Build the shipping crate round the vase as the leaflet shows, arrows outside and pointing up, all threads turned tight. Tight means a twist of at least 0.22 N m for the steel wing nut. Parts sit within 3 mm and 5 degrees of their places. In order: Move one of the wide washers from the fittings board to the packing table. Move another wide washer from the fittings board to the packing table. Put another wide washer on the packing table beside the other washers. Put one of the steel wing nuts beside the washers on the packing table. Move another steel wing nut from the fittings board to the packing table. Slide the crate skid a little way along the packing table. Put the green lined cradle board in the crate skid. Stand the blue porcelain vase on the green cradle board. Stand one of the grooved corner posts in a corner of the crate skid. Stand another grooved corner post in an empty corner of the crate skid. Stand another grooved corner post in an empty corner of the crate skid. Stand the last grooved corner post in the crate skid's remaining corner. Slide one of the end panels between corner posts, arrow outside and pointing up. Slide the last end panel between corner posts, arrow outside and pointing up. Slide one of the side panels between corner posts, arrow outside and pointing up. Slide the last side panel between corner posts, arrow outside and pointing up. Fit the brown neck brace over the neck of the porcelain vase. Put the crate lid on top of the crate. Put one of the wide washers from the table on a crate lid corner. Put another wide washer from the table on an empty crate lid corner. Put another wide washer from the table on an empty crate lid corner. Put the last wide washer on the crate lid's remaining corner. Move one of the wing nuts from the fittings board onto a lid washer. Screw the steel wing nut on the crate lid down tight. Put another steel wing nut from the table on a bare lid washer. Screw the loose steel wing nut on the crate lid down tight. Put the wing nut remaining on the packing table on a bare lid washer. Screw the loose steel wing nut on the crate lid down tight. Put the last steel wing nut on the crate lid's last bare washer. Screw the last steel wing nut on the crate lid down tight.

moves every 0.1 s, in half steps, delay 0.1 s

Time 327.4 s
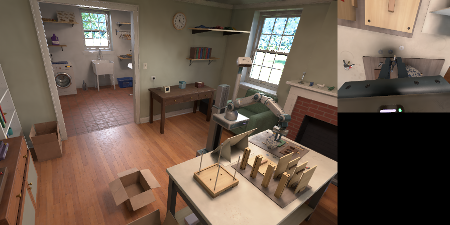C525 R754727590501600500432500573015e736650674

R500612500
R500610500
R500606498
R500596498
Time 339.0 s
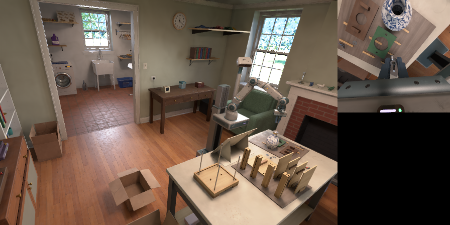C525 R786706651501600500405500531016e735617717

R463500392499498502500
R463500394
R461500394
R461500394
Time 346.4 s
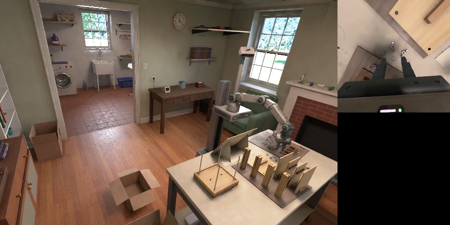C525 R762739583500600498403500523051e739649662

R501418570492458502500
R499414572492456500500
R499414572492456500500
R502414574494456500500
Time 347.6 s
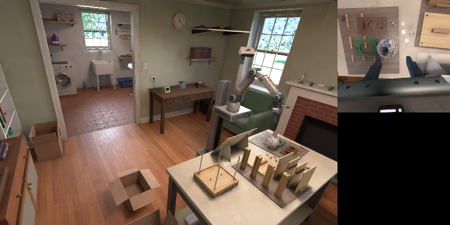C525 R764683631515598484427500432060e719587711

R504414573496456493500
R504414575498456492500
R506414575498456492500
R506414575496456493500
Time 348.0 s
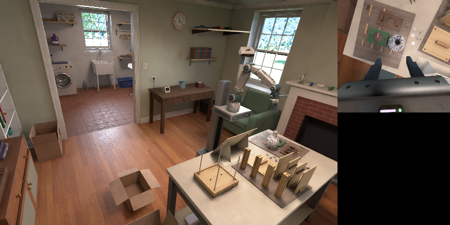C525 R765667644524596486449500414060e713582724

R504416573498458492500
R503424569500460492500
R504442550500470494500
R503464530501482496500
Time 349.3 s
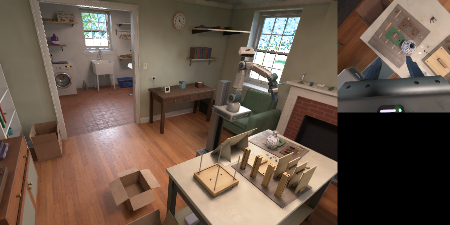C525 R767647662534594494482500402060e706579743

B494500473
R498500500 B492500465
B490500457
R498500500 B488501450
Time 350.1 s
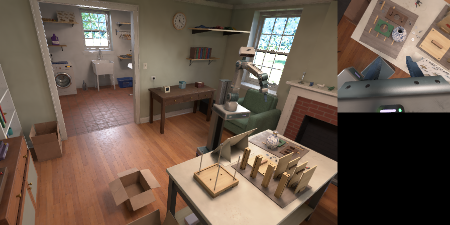C525 R736647655531594486458500409060e698579750

B482501422
B481502418
B480502416
B480502415
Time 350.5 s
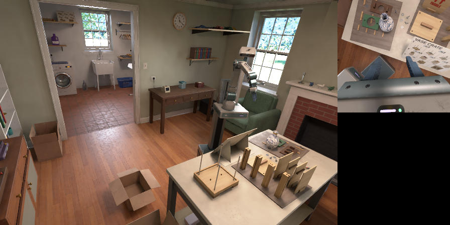C525 R708647656527594479438500421060e692579758

B480502416
R500500500 B480502416
B480502417
B481502420
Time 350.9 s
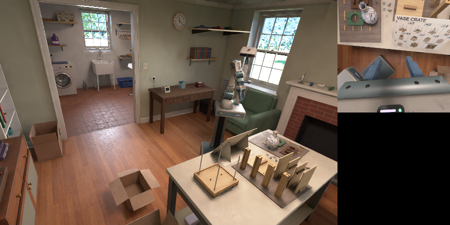C525 R682647663522594473423500437060e689579764

B482502423
B483501428
B484501433
B485501438
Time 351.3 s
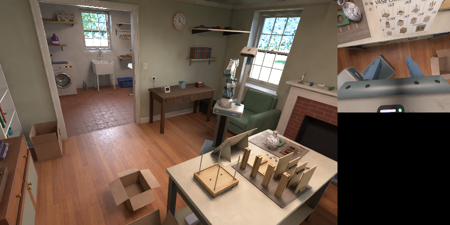C525 R657647676515594469410500456060e688579773

B487501443
B489501451
R502500500 B491501459
B492501467
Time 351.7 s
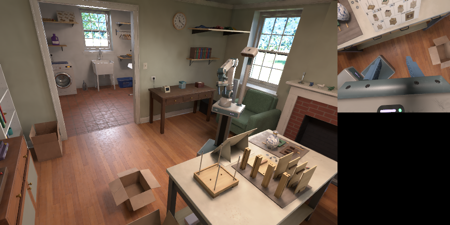C525 R641647690510594467404500472060e688579780

B494501476
B496501485
R501500498 B499501493
B503501495
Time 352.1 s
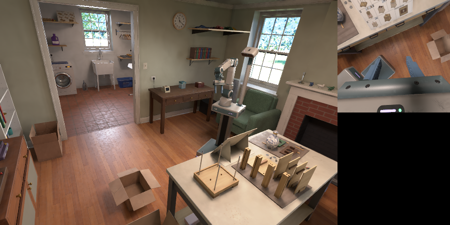C525 R636647696507594466402500479060e688579783

B508501491
B513500482
B519500472
R496500501 B525500465
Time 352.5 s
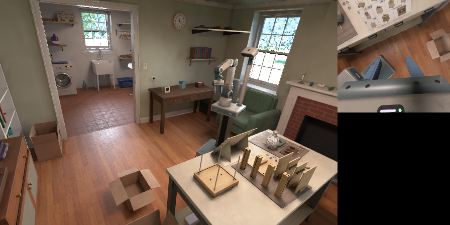C525 R632647695506594466402500481060e686579781

B531499459
B536499450
B541498443
B546497438
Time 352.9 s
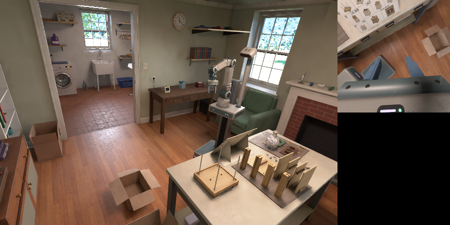C525 R614647694503594466400500491060e676579773

B551496432
B555496429
B558495426
R498500500 B562495422
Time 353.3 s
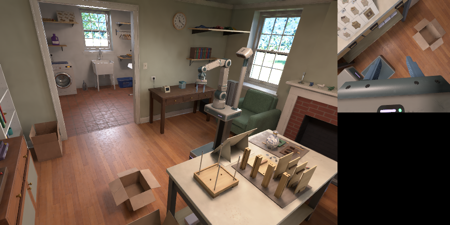C525 R577647696496594466401500511060e652579760

B565494419
B568494418
R499500502 B569493415
B571493415
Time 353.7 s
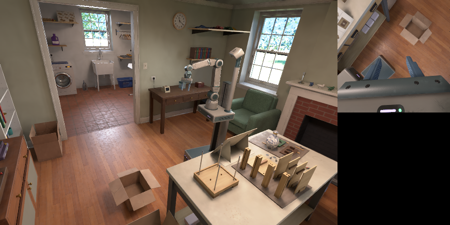C525 R542647706489594467405500531060e631579754

B572493414
B573493416
B573493415
B572493416
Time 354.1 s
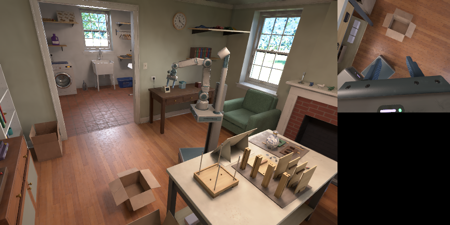C525 R502647729481594471416500555060e601579753

B571493417
B570493418
B569494421
B566494424
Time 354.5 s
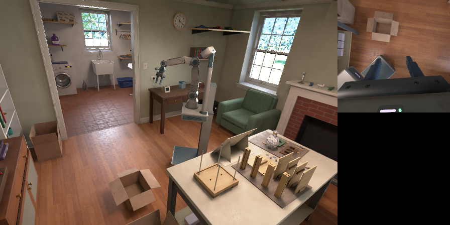C525 R469647761475594477433500574060e570579759

B563494427
B560495430
B557495437
R500500500 B552496441
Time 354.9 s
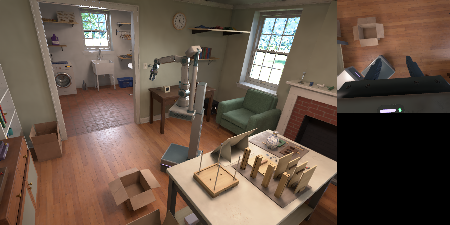C525 R447647796470594483451500587060e545579770

B548496446
B543497453
B539497460
R501500498 B534498467
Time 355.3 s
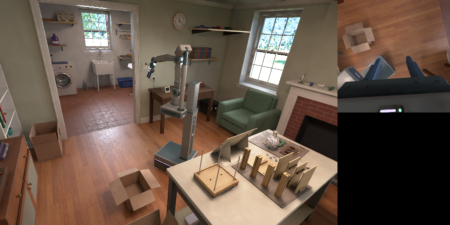C525 R436647826467594489468500595060e528579783

B528498474
B522499481
R501498498 B517499487
B511499493
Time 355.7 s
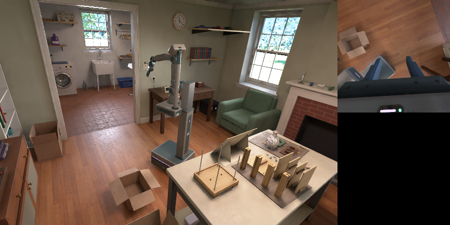C525 R432647844466594492478500598060e519579792

R500500498 B505499497
B502499501
B504499503
B508499506
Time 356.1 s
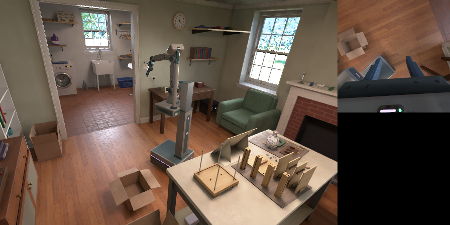C525 R430647847466594493479500598060e516579795

B512500511
B516500517
B521500522
R498500500 B525500527
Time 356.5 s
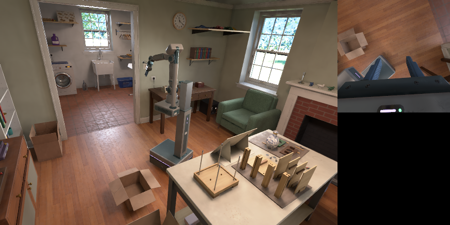C525 R425647848466594492478500597060e513579797

B529501533
B532501539
B536502542
B540502544
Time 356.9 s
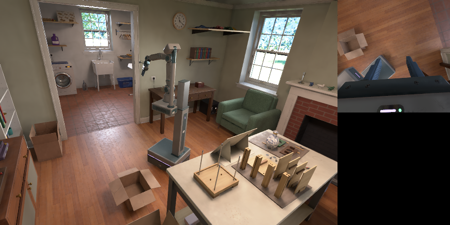C525 R410647849467594490471500596060e499579805

R498500500 B543503547
B547503548
R500500498 B550504550
B553504550
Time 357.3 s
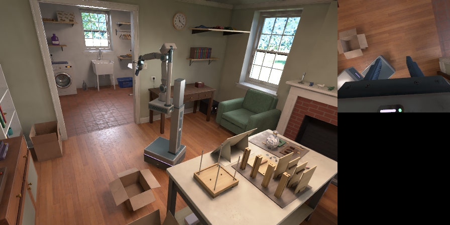C525 R389647846468594486460500592060e482579813

B556505551
B559505551
B562505552
B564505552
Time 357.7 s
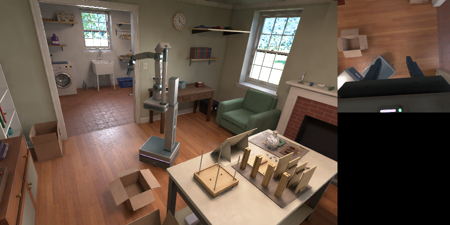C525 R365647839470594482448500586060e464579818

B566505553
B568505554
B571505555
B573506557
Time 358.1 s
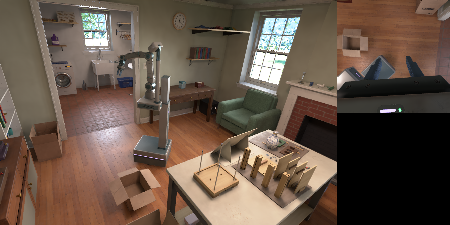C525 R336647828474594478435500576060e437579823

B574506558
B574506558
B575505557
B577505559
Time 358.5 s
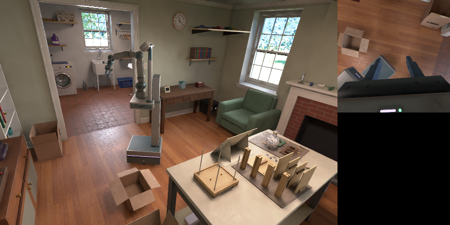C525 R305647809478594473423500563060e406579822

B578505561
B578506563
B578506562
B578505561
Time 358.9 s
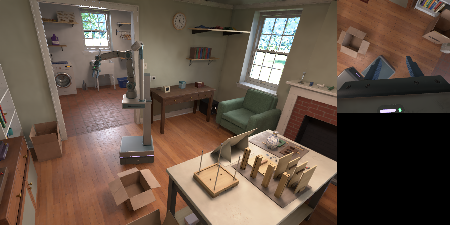C525 R277647784484594470412500548060e373579816

B578505559
B578505560
B577505560
B576504558
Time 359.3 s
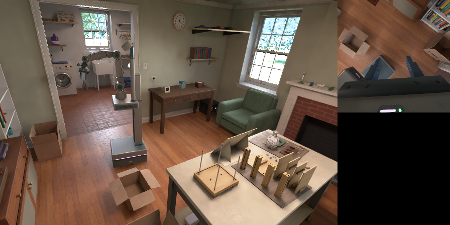C525 R254647754490594467405500530060e342579804

B575504558
B575504558
B573504558
B571504555
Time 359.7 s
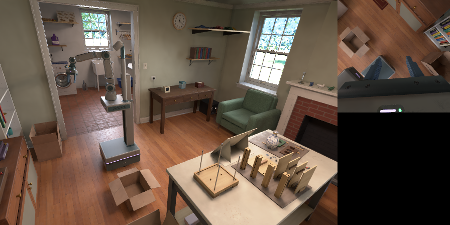C525 R238647721496594466401500512060e315579787

B569503554
B568503552
B566503552
B564503551
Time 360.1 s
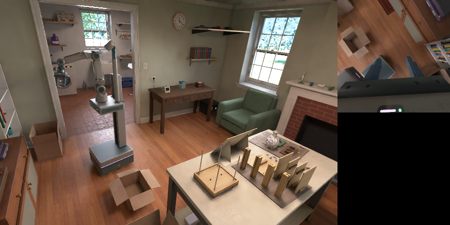C525 R228647689502594466400500495060e293579766

B561503548
B558502545
B555502544
B552502542
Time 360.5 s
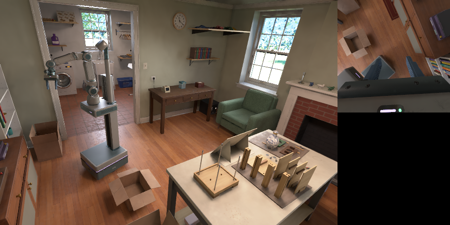C525 R224647659507594466402500480060e277579746

B549502540
B546501536
B543501533
B540501532
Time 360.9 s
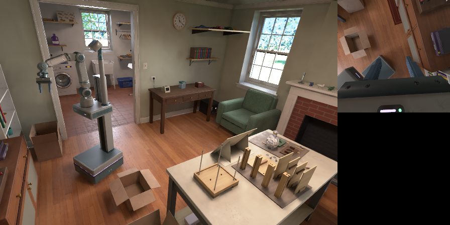C525 R224647635511594467405500468060e267579727

B536501530
B532501526
B528501522
R499500502 B525500519
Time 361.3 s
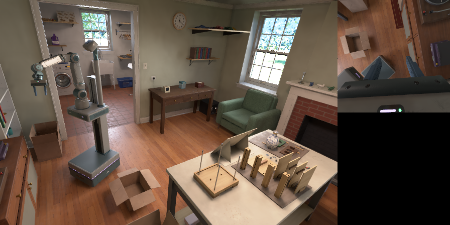C525 R226647617514594469408500460060e260579713

B521500515
B517500513
B512500512
R500498502 B508500509
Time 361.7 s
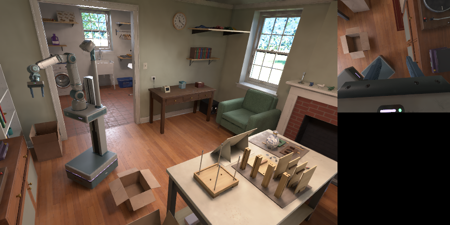C525 R227648607515594469410500455060e257579704

B504500506
hold
hold
hold
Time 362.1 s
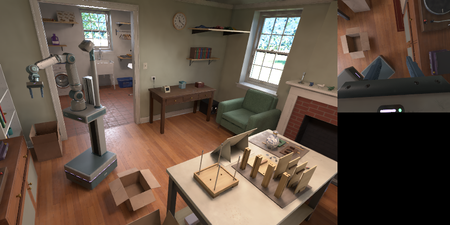C525 R228647605516594469411500454060e256579702

hold
hold
hold
hold
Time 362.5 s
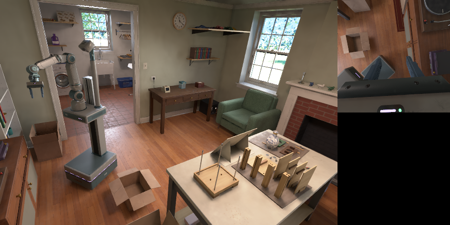C525 R228647605516594469411500454060e256579702

B505500505
B514500514
B525501525
B535501534
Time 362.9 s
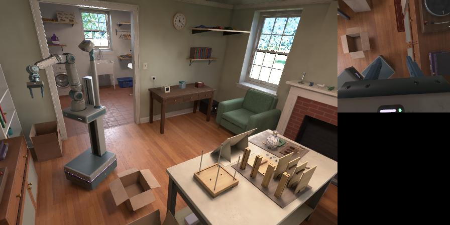C525 R230647603516594469412500452060e256579700

B545501542
R501500498 B552502550
B559503559
B564504565
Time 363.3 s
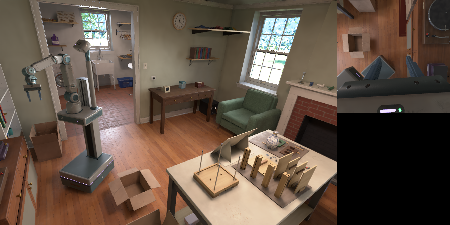C525 R240647579521594472420500440060e251579676

B567504567
B569504570
B570504570
R502500500 B569505570
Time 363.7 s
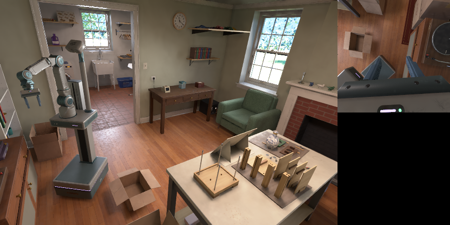C525 R257647553525594476432500427060e251579655

B566504568
B561504562
B555503555
B548503548
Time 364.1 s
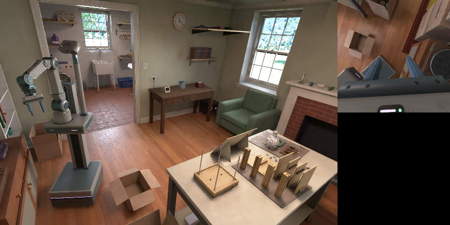C525 R281647529529594482447500415060e255579627

B540502539
R499500502 B531501530
B521501519
R497498503 B510501510
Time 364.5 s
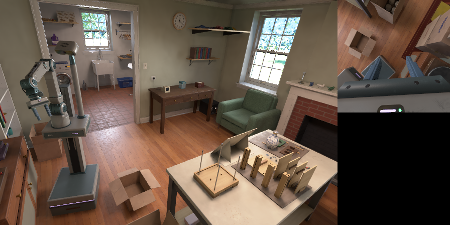C525 R300648515531594486459500409060e261579608

R497498503 B505501504
B508501504
B516501506
B524501507
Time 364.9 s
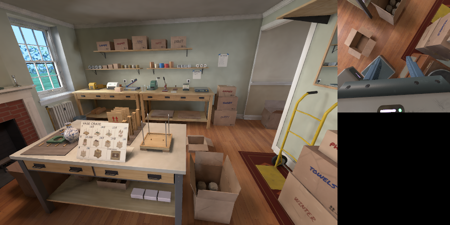C521 R701560324484594531588500547060e674492228

B532501507
B539501507
B546501508
B552501510
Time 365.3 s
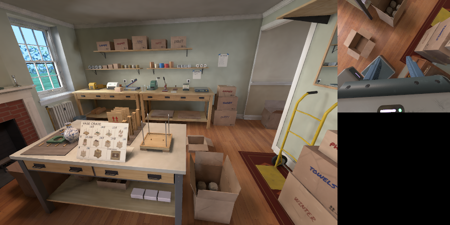C521 R702560336483594530587500549060e678492238

B558501512
B562501513
B566500514
B569500515
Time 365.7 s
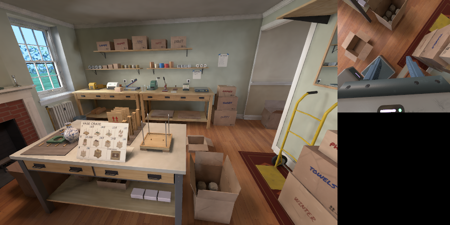C521 R705560360482594529585500553060e686492260

B572501518
B574501520
B574501519
B573501518
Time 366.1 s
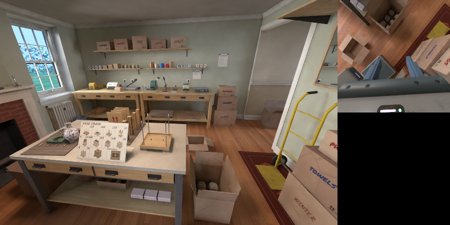C521 R708560390480594528582500558060e694492289

B572501519
B571501519
B568501518
B564501518
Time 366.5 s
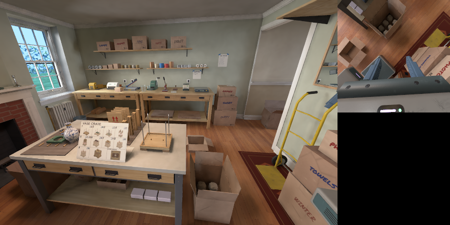C521 R710561424478594527578500563060e702492326

B560500516
B556501519
B549500514
B542500511
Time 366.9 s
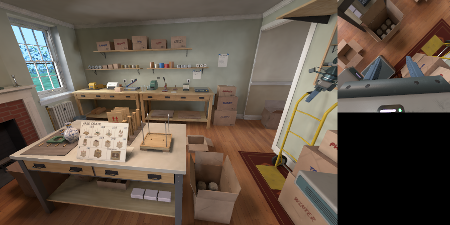C521 R709561449477594526575500566060e706492349

B535500508
B528500509
B520500506
B512500504
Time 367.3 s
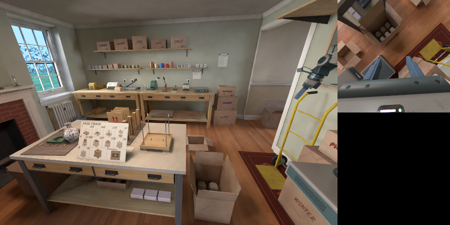C521 R708561461477594525573500568060e707492360

hold
hold
B500500500
B502500500
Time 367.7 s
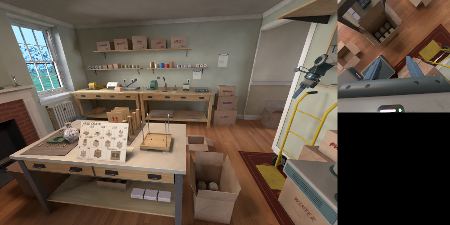C521 R708560464476594525573500568060e708492363

B504500500
B508500500
B512500500
B516500500
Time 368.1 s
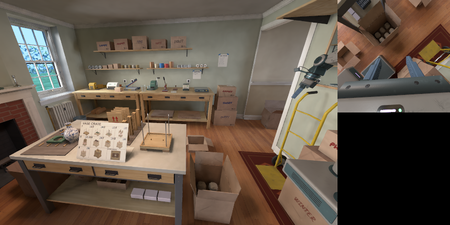C521 R708560466477594525573500568060e708492365

B520500500
B524500500
B528500499
B531500499
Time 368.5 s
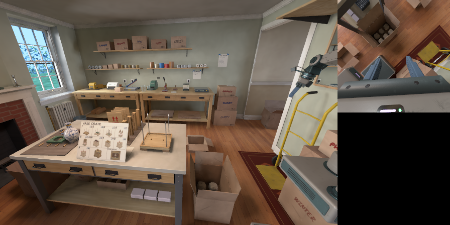C521 R709560474476594525573500568060e709492373

B535500499
B539500500
B543500500
B546500500
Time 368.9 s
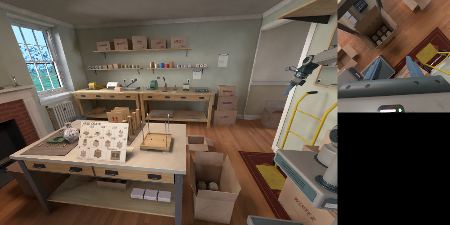C521 R711560488476594525573500568060e711492387

B548500500
B551500500
B555500500
B558500500
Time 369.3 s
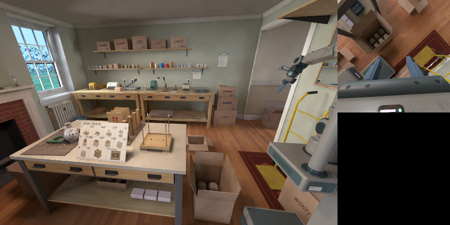C521 R714560508476594525573500568060e714492407

B561500501
B563500501
B565500501
B567500501
